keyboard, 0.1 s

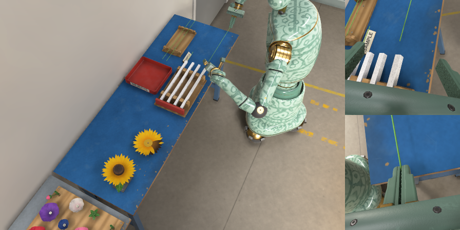R 346 1571 1759, -32 75 -58, -88 -1 47, 1. L 182 1509 1335, -7 54 84, 75 58 -31, 110. Base. Camera 1621, -3 84 55, 100 4 0

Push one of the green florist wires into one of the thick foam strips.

R> x1
